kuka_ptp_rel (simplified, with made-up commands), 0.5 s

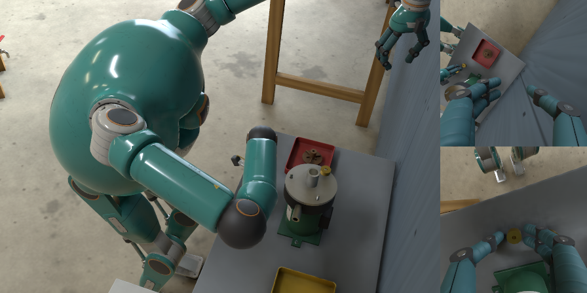R joints 103 46 -88 126 77 -78 29, 347 -53 17, 1 0 -100, 26 97 0, 32, tips 0 -25 145, 12 24 146, -12 24 147. L joints 141 54 -96 56 -64 104 64, 601 205 371, 2 2 -100, 84 54 2, 42, tips 0 30 145, 12 -29 147, -12 -29 147. Torso joints 404. Base. Camera 521 -858 1098, -22 65 -73, 94 34 1

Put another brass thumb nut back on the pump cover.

R: PTP_REL {A1 0.07, A2 -0.04, A3 -0.03, A4 -0.01, A5 -0.22, A6 -0.18, A7 0.57}
R: GRIP(12.1)
R: SET_thumb({thumb_x 0.0, thumb_y 8.2, thumb_z 0.0})
R: SET_index({index_x 0.0, index_y -8.6, index_z -0.6})
R: SET_middle({middle_x 0.0, middle_y -8.7, middle_z -0.3})
L: PTP_REL {A1 0.01, A2 -0.08, A3 0.00, A4 -0.11, A5 -0.01, A6 0.03, A7 -0.03}
L: GRIP(42.2)
